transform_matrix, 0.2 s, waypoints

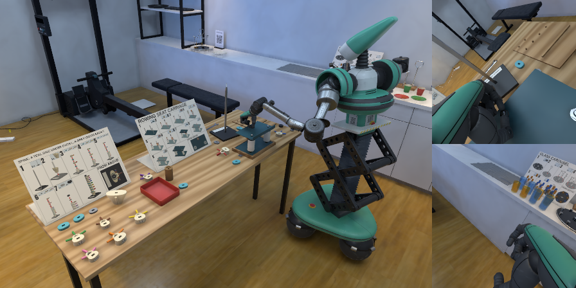R 546 -363 169, 27 22 -94, 64 -77 1, 34, tips 16 13 110, 15 80 110, 6 44 74, -10 40 66, -21 39 60. L 333 531 120, -2 0 -100, -100 -5 2, 2, tips 18 -34 105, 19 -59 106, 7 -43 73, -10 -40 65, -21 -39 59. Base. Camera -1009 1512 940, 76 -43 -49, -49 -87 1
right matrix: 0.721 0.638 0.270 0.546 0.600 -0.770 0.217 -0.363 0.346 0.005 -0.938 0.169; gripper: 0.034; thumb: 0.016 0.013 0.110; index: 0.015 0.080 0.110; middle: 0.006 0.044 0.074; ring: -0.010 0.040 0.066; little: -0.021 0.039 0.060
left matrix: 0.047 -0.999 -0.019 0.333 -0.999 -0.047 -0.005 0.531 0.004 0.019 -1.000 0.120; gripper: 0.002; thumb: 0.018 -0.034 0.105; index: 0.019 -0.059 0.106; middle: 0.007 -0.043 0.073; ring: -0.010 -0.040 0.065; little: -0.021 -0.039 0.059
base: 0.000 0.000 0.000

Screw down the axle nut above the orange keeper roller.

right matrix: 0.721 0.638 0.269 0.546 0.600 -0.770 0.217 -0.363 0.346 0.005 -0.938 0.169; middle: 0.006 0.044 0.075; ring: -0.010 0.040 0.065; little: -0.021 0.039 0.059
left matrix: -0.474 -0.880 -0.013 0.334 -0.880 0.474 -0.001 0.532 0.007 0.011 -1.000 0.121; gripper: 0.000; thumb: 0.020 -0.051 0.096; index: 0.022 -0.044 0.098; middle: 0.007 -0.043 0.070; ring: -0.010 -0.040 0.062; little: -0.020 -0.039 0.056
